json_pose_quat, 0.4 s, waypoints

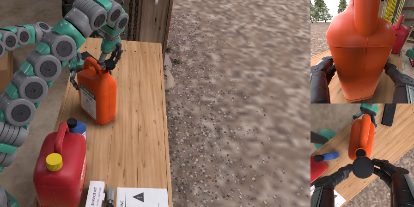R 672 -214 1202, 11 19 -98, 99 7 12, 42, tips 0 -29 145, 12 30 146, -12 30 146. L 691 -62 999, -29 -92 -26, -95 30 -1, 101, tips 0 54 147, 12 -64 147, -12 -63 148. Camera -150 -1013 1990, 63 42 -65, 62 -77 11
{"right": {"position": [0.672, -0.214, 1.202], "rotation": [0.025, -0.672, -0.732, -0.107], "gripper": 0.042, "thumb": [0.000, -0.029, 0.145], "index": [0.012, 0.030, 0.146], "middle": [-0.012, 0.030, 0.146]}, "left": {"position": [0.691, -0.062, 0.999], "rotation": [0.490, 0.466, -0.642, 0.362], "gripper": 0.101, "thumb": [0.000, 0.054, 0.147], "index": [0.012, -0.064, 0.147], "middle": [-0.012, -0.063, 0.148]}}

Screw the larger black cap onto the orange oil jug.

{"right": {"position": [0.666, -0.209, 1.194], "rotation": [0.033, -0.639, -0.762, -0.102], "gripper": 0.028, "thumb": [0.000, -0.004, 0.137], "index": [0.012, 0.009, 0.140], "middle": [-0.012, 0.009, 0.139]}, "left": {"position": [0.672, -0.051, 0.997], "rotation": [0.501, 0.445, -0.660, 0.339], "gripper": 0.086, "thumb": [0.000, 0.033, 0.147], "index": [0.012, -0.039, 0.150], "middle": [-0.012, -0.040, 0.150]}}
